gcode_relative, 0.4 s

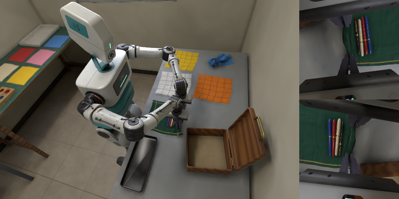R 488 -62 23, 6 0 -100, 100 -1 6, 7. L 490 60 22, 6 0 -100, -100 1 -6, 7. Base. Camera 621 -632 1052, -29 56 -77, 94 29 -15

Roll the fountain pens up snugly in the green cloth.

T1 G91 G1 X-14.4 Y0.0 Z17.7 A0.3 B-8.8 C0.0 S6.2
T2 G91 G1 X-14.6 Y0.5 Z17.9 A-0.2 B-8.6 C0.0 S5.3
